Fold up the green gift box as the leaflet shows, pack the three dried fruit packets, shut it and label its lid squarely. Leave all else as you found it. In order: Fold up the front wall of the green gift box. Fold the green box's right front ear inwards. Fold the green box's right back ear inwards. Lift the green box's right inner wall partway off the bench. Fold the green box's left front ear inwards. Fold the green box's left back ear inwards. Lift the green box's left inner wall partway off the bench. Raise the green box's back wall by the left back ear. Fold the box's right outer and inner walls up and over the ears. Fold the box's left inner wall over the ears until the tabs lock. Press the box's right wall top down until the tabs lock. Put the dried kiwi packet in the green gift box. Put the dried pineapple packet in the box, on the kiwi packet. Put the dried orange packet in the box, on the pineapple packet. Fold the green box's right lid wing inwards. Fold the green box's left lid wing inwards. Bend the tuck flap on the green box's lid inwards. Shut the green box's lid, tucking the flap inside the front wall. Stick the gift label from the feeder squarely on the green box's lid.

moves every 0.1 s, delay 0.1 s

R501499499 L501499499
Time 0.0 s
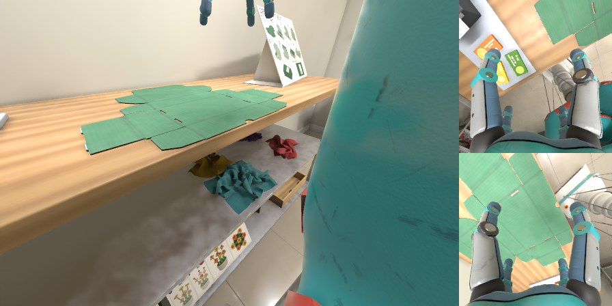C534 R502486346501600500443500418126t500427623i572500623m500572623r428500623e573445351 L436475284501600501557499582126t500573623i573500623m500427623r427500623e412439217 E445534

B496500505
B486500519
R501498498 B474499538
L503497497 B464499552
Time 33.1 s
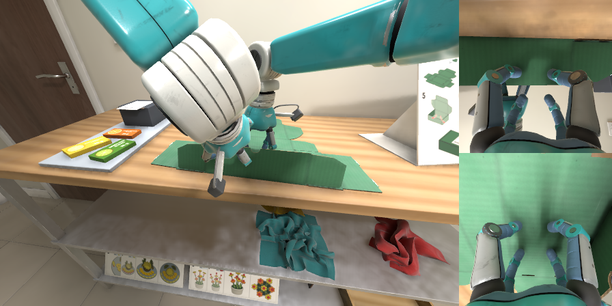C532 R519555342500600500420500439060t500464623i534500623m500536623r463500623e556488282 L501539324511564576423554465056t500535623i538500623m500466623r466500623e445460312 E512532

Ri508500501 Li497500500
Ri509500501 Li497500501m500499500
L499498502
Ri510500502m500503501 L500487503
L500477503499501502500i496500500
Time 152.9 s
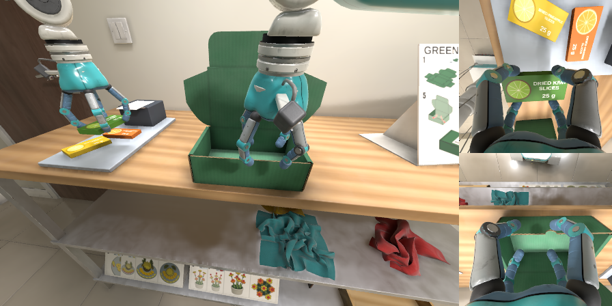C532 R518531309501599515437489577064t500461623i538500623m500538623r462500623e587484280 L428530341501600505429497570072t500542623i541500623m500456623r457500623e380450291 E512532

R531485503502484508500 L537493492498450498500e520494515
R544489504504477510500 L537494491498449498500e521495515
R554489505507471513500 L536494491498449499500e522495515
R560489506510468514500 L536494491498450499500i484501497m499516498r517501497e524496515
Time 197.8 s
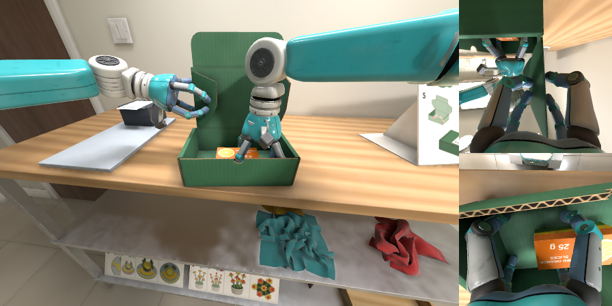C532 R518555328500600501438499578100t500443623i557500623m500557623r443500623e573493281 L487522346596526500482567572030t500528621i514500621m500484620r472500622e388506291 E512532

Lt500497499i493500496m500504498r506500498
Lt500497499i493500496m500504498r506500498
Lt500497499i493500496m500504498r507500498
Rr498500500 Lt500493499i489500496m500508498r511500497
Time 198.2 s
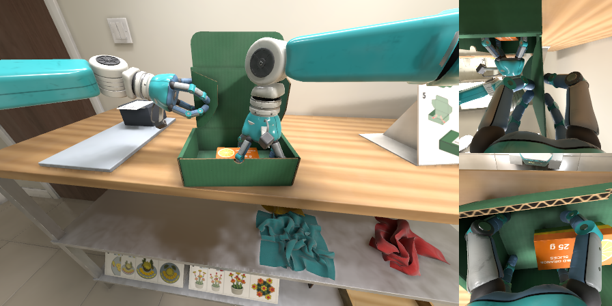C532 R518555328500600500438500578100t500443623i557500623m500557623r443500623e573493281 L487522346596526500482567572022t500524620i510500618m500489618r475500620e388506291 E512532

Lt500493499i489500496m500508498r511500497
Lt500493498i488500495m500508497r512500496
Lt500493497i486500493m500510495r512500495
Lt500495498i489500494m500508496r509500496
Ri500500501 Lt500499500i496500498m500502499r503500499
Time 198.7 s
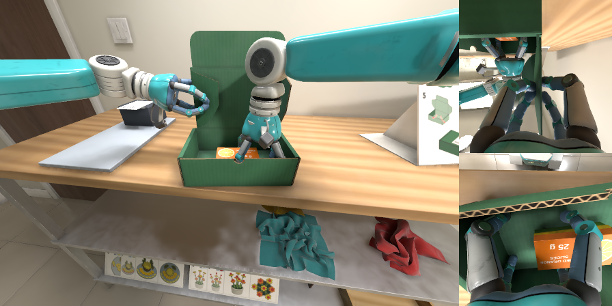C532 R518555328500600500438499578100t500443623i556500623m500557623r443500623e573493281 L487522346596526500482567572011t500518620i506500619m500493618r481500619e388506291 E512532

Lt500502500i501500499m500498500r499500500
Lt500503500i503500500m500497500r497500500
Lt500504500i503500500m500496500r496500500
Rt500500501 Lt500505500i504500500m500496500r495500500
Lt500503500
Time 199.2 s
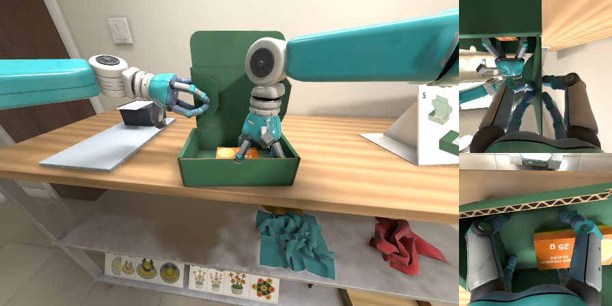C532 R518555328500600500438499578100t500443623i556500623m500557623r443500623e573493281 L487522346596526500482567572019t500522620i509500619m500490618r478500620e388506291 E512532

Rr498500501 L500500501t500499500i503500500r497500500
hold
hold
Rr498500500 Lr501500500
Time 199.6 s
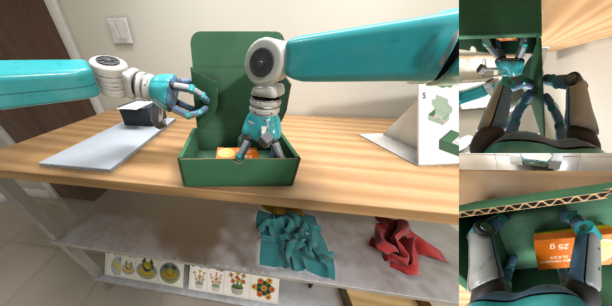C532 R518555328500600500438500578100t500443624i556500624m500557623r443500624e572493281 L487522347596526500482567572022t500522620i513500619m500487618r474500620e388506291 E512532

Lr501500500
Rt500500499 L501499500i499500500r502500500
Ri501500500 Lt500503501i505500501m500493502r498500501
Lt500506502i515500503m500484504r494500502
Lt500508502i519500503m500482504r491500502
Lt500506502i516500503m500486503r494500502
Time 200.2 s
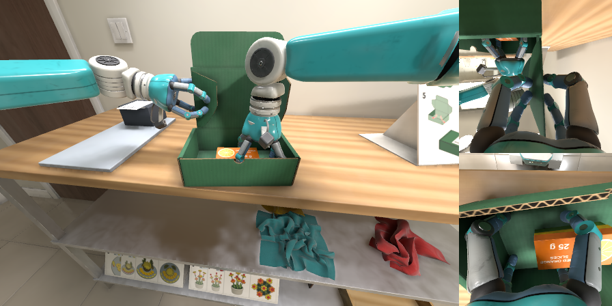C532 R518555328500600501438499578100t500443623i557500623m500557623r443500623e573493281 L487522346597526500482567572035t500526621i521500621m500477621r471500621e388506291 E512532

Li508500501m500490502r499500501
Lt500502501i502500501m500493502r501500501
Lm500495501
hold
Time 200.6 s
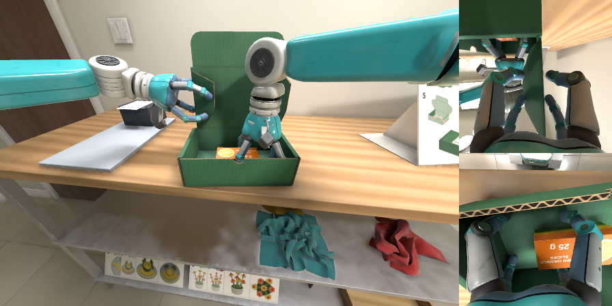C532 R518555328500600501438499578100t500443623i557500623m500557623r444500623e573493281 L487522346597526500482567572053t500531623i532500623m500465624r468500623e388506291 E512532

Lm500499500
Rr498500499 Lm500501500
Lm500503500
Lm500504500
Lm500505499
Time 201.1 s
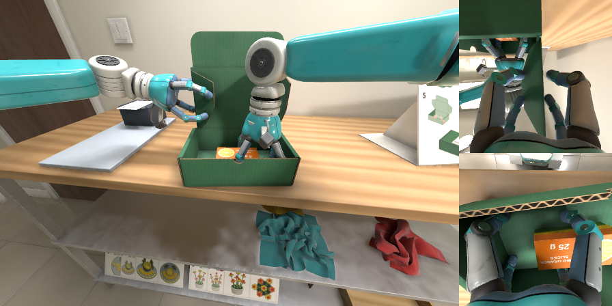C532 R518555328500600501438499578100t500443623i557500623m500557623r443500623e573493281 L487522346597526500482567572054t500532623i531500623m500464624r469500623e388506291 E512532

Rr498500500 Lm500505499
Lm500505499
hold
Rt500500501 L497499499m500504499
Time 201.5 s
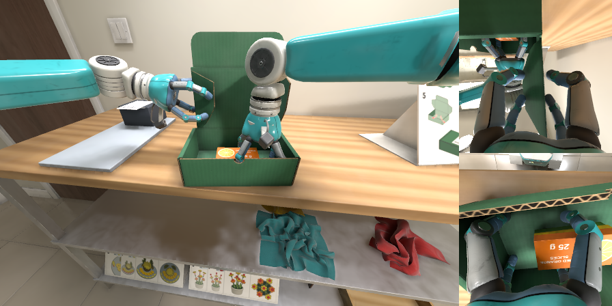C532 R518555328500600501438499578100t500443623i557500623m500557623r443500623e573493281 L487522346597526500482567572051t500532623i531500623m500467623r469500623e388506291 E512532

L492499498
L487500498e490497494
L483499498m500502500e489496493
L479499499e488498491
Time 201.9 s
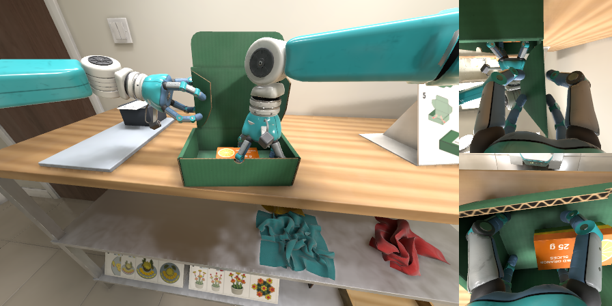C532 R518555328500600500438500578100t500443623i557500623m500557623r443500623e572493280 L481522346596526500482567572048t500532623i531500623m500469623r468500623e385505289 E512532

L477499499e488498491
L475499500m500499500e488498491
L474499500e489497491
Rt500500499 L475498500m500498500e489497491
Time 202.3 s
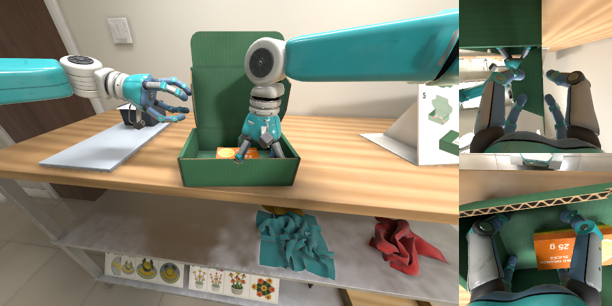C532 R518555328500600500438500578100t500443624i557500623m500557623r443500623e572493281 L470522345597526500482567572048t500532623i531500623m500470623r468500623e379504285 E512532

L477497501e490497492
L486498501e495498496
Le499499499
L501499500
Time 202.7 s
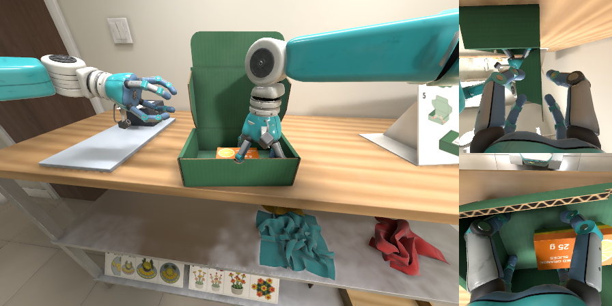C532 R518555328500600501438500578100t500443623i557500623m500557623r443500623e573493280 L464522346597526500482567572049t500532623i531500623m500468623r468500623e377503283 E512532

Rt500500501r498500501
R502504499t500505500i496500500m500496500r504500500 L499497499501499502500t500504500i504500500m500496500r496500500
R495487499499497500500t500512500i488500500m500488500r512500500 L489486491504496512500t500513500i513500500m500487500r487500500
R487466498500493500500m500488500 L479474482508494523500t500520500i521500500m500480500r480500500
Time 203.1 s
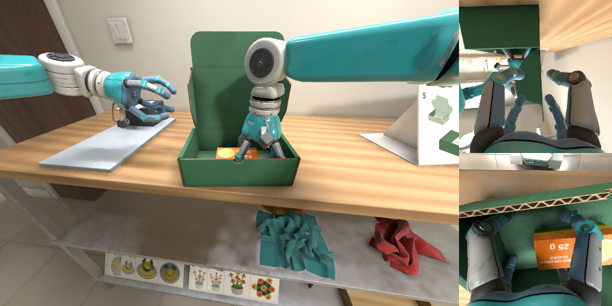C532 R518553328500600500436501577090t500449623i553500623m500552623r447500623e572492280 L462520344594534503475564573059t500537623i536500624m500464623r464500623e372498280 E512532

R485456496502492500500t500508500i488500500m500488500r512500500 L475467477510492528500t500518500i519500500m500481500r481500500
R489460493503494500500i488500500m500488500r512500500 L479467477509492528500
R500462488508497500500t500503500i488500500m500488500r512500500 L488467485506494529500
R508459482513499500500t500505500i490500500m500494500r510500500 L497468493502496530500
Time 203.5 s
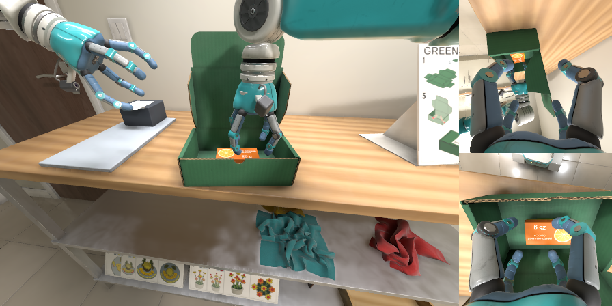C532 R513536325500600507430496571068t500457623i538500623m500538623r462500623e574484282 L453507336570568519445536576094t500554623i554500624m500446623r446500623e363470275 E512532

R511455480515500500500t500511500i495500500m500495500r505500500 L506467501499497531500e524473531
R510451481514500500500t500504500i494500499m500493499r507500499e527475498 L512467506497497531500
R507448485511500500500t500514497i479500493m500477493r521500493 L515466509496497532500
R504446490509500500500t500504500i499500500m500499500r501500500 L516468508496497530500
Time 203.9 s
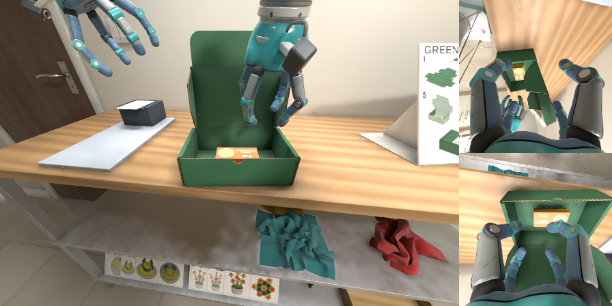C532 R517515318500596527430481568047t500466622i527500622m500527622r473500622e585474282 L456494338530593519431508572095t500554623i554500624m500446623r446500623e378459292 E512532

R503446492507500500500t500509498i492500498m500492498r508500498 L511480504498498519500
R503446493507500500500t500498502i509500503m500510503r490500503 L503492500
R501450498506500499500i507500502m500507502e503460496 L498498498
R500457507t500496501e498461496
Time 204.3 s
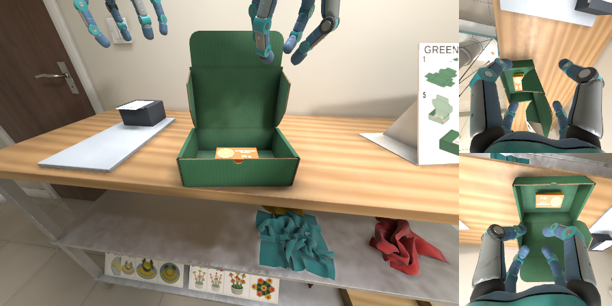C532 R519492317500593538430473566045t500470623i528500623m500528623r472500623e587459281 L458489339514597518429497571095t500554623i554500624m500446623r446500623e387455298 E512532

R501469525498500500500e490477499
R501481541495500501500e483489502
R500488548493500500500
R499490549493500500500
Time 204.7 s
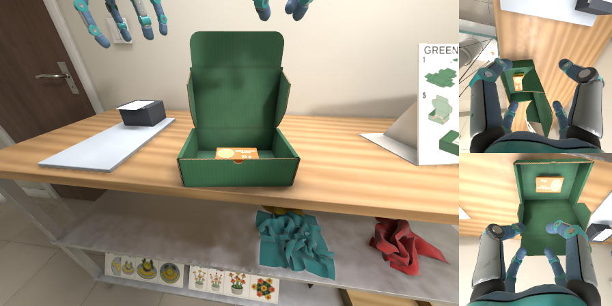C532 R519482332500595531430478568050t500468623i531500623m500531623r468500623e579452281 L458489339514597518429497571095t500554623i554500624m500446623r446500623e387455298 E512532

R499492543494500500500
R500495536495500500500
R500503523496500500500
R500513511498500499500
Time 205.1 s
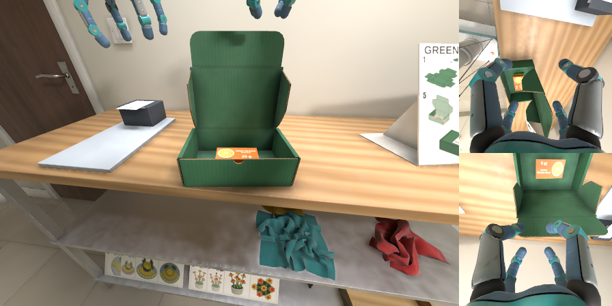C532 R519481347500597523430484569050t500468623i531500623m500531623r468500623e566450282 L458489339514597518429497571095t500554623i554500624m500446623r446500623e387455298 E512532

R500522504498500499500
R500526501498500500500
R500518499
R500506499500500500500
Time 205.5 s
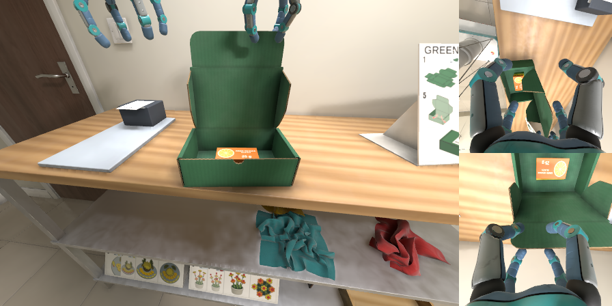C532 R519491349500598519430487570050t500468623i531500623m500531623r468500623e562454283 L458489339514597518429497571095t500554623i554500624m500446623r446500623e387455298 E512532

hold
hold
hold
hold
R500498498
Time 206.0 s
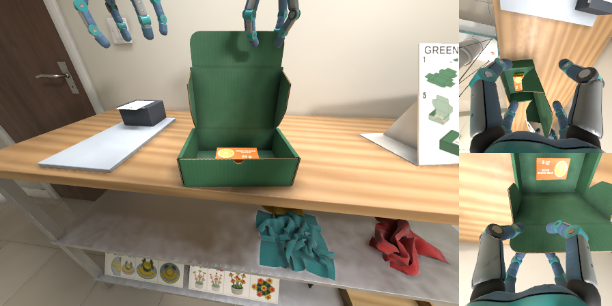C532 R519491349500598519430487570050t500468623i531500623m500531623r468500623e563455283 L458489339514597518429497571095t500554623i554500624m500446623r446500623e387455298 E512532

R499497497 L499498498
hold
L500498498
hold
hold
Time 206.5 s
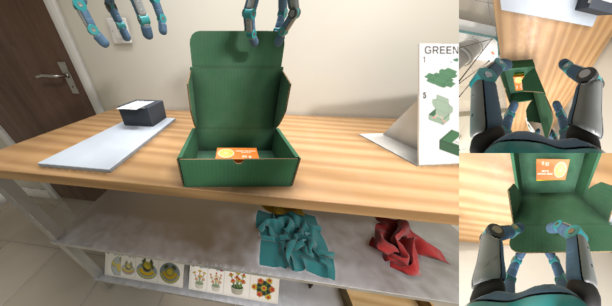C532 R519491348500598519430487570050t500468623i531500623m500531623r468500623e563455283 L458489339514597518429497571095t500554623i554500624m500446623r446500623e387455298 E512532

Rt500504500i495500500m500495500r505500500
hold
Rt500504500i495500500m500495500r505500500
Rt500504500i495500500m500495500r505500500
Rt500504500i495500500m500495500r505500500
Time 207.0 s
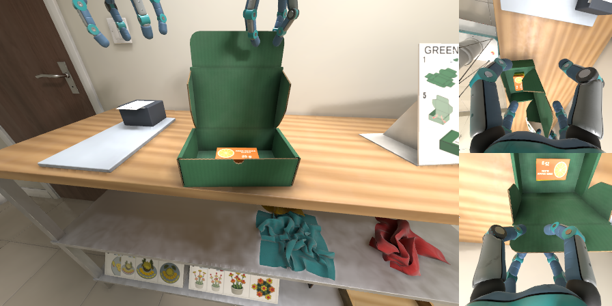C532 R519491348500598519430487570039t500473623i526500623m500526623r474500623e563455283 L458489339514597518429497571095t500554623i554500624m500446623r446500623e387455298 E512532

Rt500504500i495500500m500495500r505500500
Rt500504500i495500500m500495500r505500500
Rt500504500i495500500m500495500r505500500
Rt500504500i495500500m500494500r505500500
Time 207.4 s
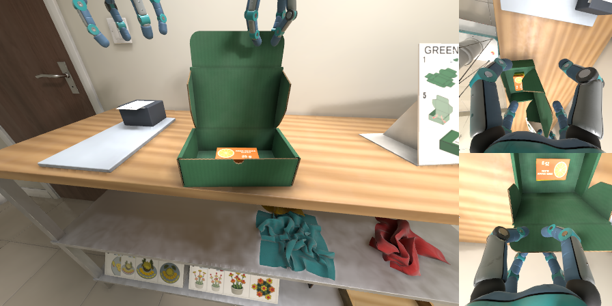C532 R519491348500598519430487570029t500478623i520500623m500520623r479500623e563455283 L458489339514597518429497571095t500554623i554500624m500446623r446500623e387455298 E512532

Rt500504500i495500500m500494500r506500500
Rt500504501i495500500m500494500r506500500
Rt500504501i494500500m500494500r506500500
Rt500505500i494500500m500494500r506500500
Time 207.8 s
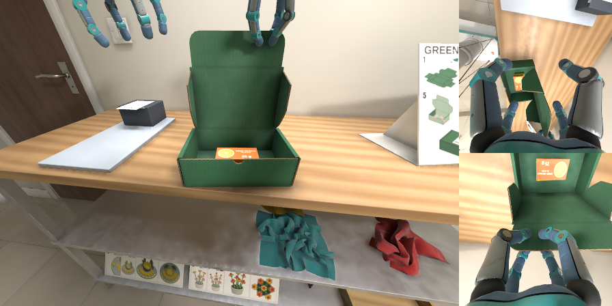C532 R519491348500598519430487570017t500483624i514500624m500514624r486500624e563455283 L458489339514597518429497571095t500554623i554500624m500446623r446500623e387455298 E512532

Rt500506499i494500499m500494499r506500499
Rt500506499i494500499m500493499r506500499
Rt500505500i498500500m500495500r506500500
Rt500504500i499500499m500499499r501500499
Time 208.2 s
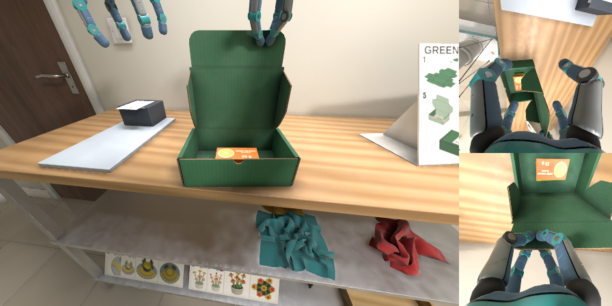C532 R519491348500598519430487570006t500489623i510500624m500509625r490500624e563455283 L458489339514597518429497571095t500554623i554500624m500446623r446500623e387455298 E512532

Rt500502499i495500497m500494497r505500497
Rt500505496i488500494m500488493r511500493
Rt500509494i483500490m500482489r517500490
R500499498503500500500t500510494i482500490m500482489r517500490
R500500493510500500500i482500489r517500490
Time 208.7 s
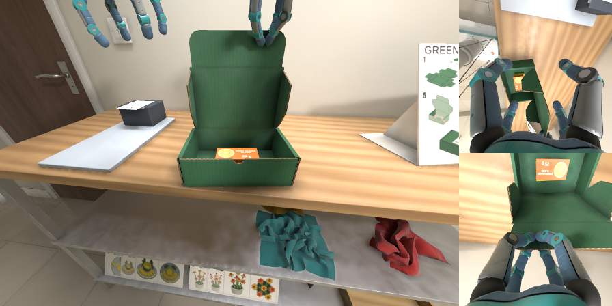C532 R519491348500598519430486570003t500491622i510500623m500508623r492500623e564455283 L458489339514597518429497571095t500554623i554500624m500446623r446500623e387455298 E512532

R500502489517500500500t500508495i483500490
R501503487519500500500e538504497
R501507485522501500500e535506496
R500511483527501499500t500507496
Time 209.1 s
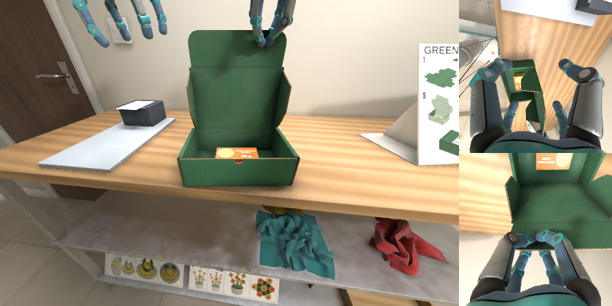C532 R519492345500590544430469564002t500492621i509500623m500508624r492500623e580458282 L458489339514597518429497571095t500554623i554500624m500446623r446500623e387455298 E512532

R500516480530500499500
R500521480532500500500
R501524483532500500500
R501526487532500500500
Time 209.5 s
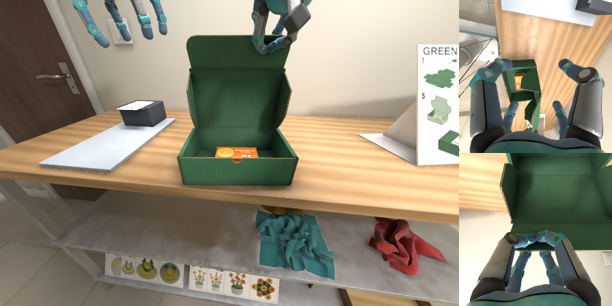C532 R519496337501560580430443543002t500492621i508500623m500508623r492500623e590464281 L458489339514597518429497571095t500554623i554500624m500446623r446500623e387456299 E512532

R501526491532501500500
R501525493532501500500e490532502
R501524497532500499500
R501524501532500499500
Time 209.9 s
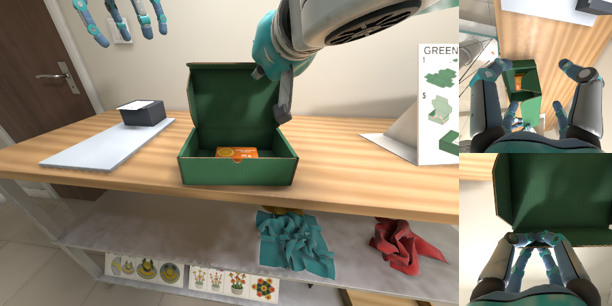C532 R519503333501514599430430511003t500491622i509500623m500508623r492500623e588477281 L458489339514597518429497571095t500554623i554500624m500446623r446500623e387455298 E512532

R500519502524500500500
R500511501511500499500
hold
Ri483501490r516501490
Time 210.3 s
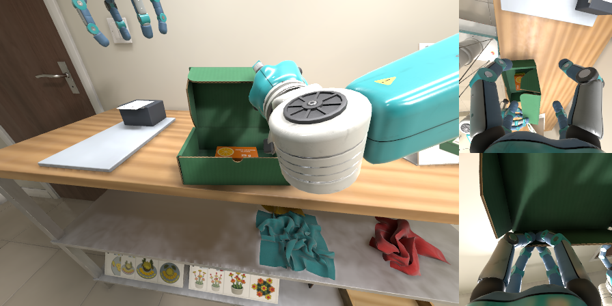C532 R519508333500484599429430489003t500491622i509500623m500508623r492500623e584485281 L458489339514597518429497571095t500554623i554500624m500446623r446500623e387455298 E512532

R500503501498501500500
hold
hold
Rt500506497i488501493m500487493r512501493
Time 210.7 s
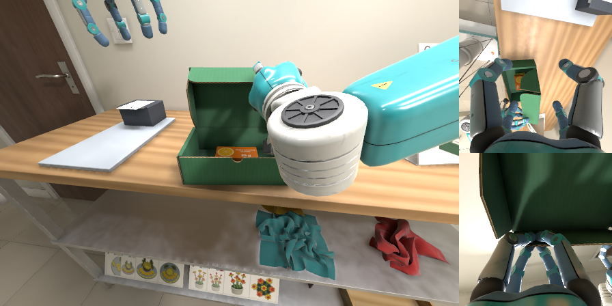C532 R519508333501485599430430489003t500491622i509500623m500508623r492500623e584485281 L458489339514597518429497571095t500554623i554500624m500446623r446500623e387455298 E512532

Rt500502499i496500498m500496498r504500498
Rt500499500i501500500m500501500r499500500
Rt500498500i502500500m500502500r498500500
Rt500497500i503500500m500503500r497500500
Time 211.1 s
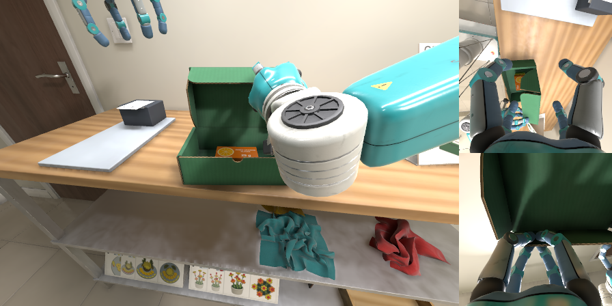C532 R519508333500485599430430490007t500489623i511500624m500509624r490500623e584485281 L458489339514597518429497571095t500554623i554500624m500446623r446500623e387455298 E512532

Rt500496500i505500500m500505500r495500500
Rt500487500i513500499m500516499r485500499
Rt500487500i514500499m500520498r481500498
Rt500490500i511500500m500519498r482500498
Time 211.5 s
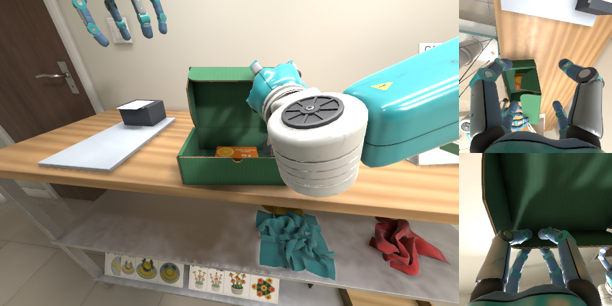C532 R519509333500486599430430490031t500478623i520500623m500522623r477500623e584485280 L458489339514597518429497571095t500554623i554500624m500446623r446500623e387455298 E512532

Rm500513498r487500499
R501497499497500499500e500493501
R501489496486500500500m500503500r498500500e507483501
R500480494476501500500m500499501r501500501e514476500
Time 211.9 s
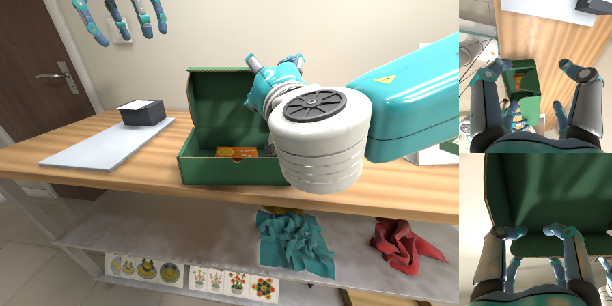C532 R519508333501495600429429497048t500474623i526500623m500535621r465500622e586482281 L458489339514597518429497571095t500554623i554500624m500446623r446500623e387455298 E512532

R499476498470500500500m500496501r504500501e513468500
R500475504468500500500m500493501r506500501
R500476505470500500500m500493501r507500500
R499478501475500500500
